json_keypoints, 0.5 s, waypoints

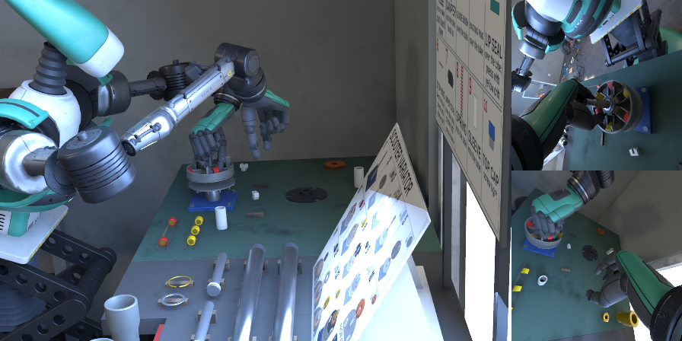R 554 -62 174, 0 0 -100, 34 94 0, 23, tips 15 20 124, 15 73 126, 7 44 74, -10 40 66, -21 39 59. L 437 75 90, 17 -24 -95, 82 57 0, 2, tips 15 -35 124, 16 -58 125, 7 -45 62, -10 -43 56, -22 -42 51. Base. Camera 688 -1533 626, -10 94 -32, 99 8 -7
{"right": {"points": [553.7, -61.9, 293.6, 546.3, -81.9, 173.5, 561.0, -41.4, 173.6], "thumb": [14.9, 20.2, 124.4], "index": [15.1, 72.8, 125.9], "middle": [6.7, 43.8, 73.5], "ring": [-9.7, 39.9, 65.9], "little": [-21.0, 39.1, 59.4]}, "left": {"points": [415.9, 104.1, 205.0, 445.5, 81.3, 90.4, 427.8, 68.9, 90.3], "thumb": [15.5, -35.1, 124.3], "index": [16.4, -58.1, 125.2], "middle": [6.6, -45.5, 62.5], "ring": [-10.0, -43.3, 56.0], "little": [-21.6, -41.8, 51.2]}, "base": [0.0, 0.0, 0.000]}

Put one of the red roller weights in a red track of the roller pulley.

{"right": {"points": [553.4, -61.9, 293.8, 546.0, -81.8, 173.8, 560.6, -41.4, 173.8], "thumb": [14.7, 20.3, 124.3], "index": [15.0, 72.8, 125.9], "middle": [6.6, 43.9, 73.3], "ring": [-9.8, 41.0, 64.4], "little": [-21.7, 39.5, 58.3]}, "left": {"points": [416.1, 104.1, 200.5, 445.4, 81.0, 86.0, 428.6, 69.3, 85.9], "thumb": [16.5, -45.5, 120.6], "index": [17.5, -48.2, 121.8], "middle": [6.5, -45.0, 62.7], "ring": [-10.1, -43.5, 55.6], "little": [-21.2, -41.8, 51.2]}, "base": [0.2, -0.2, 0.000]}
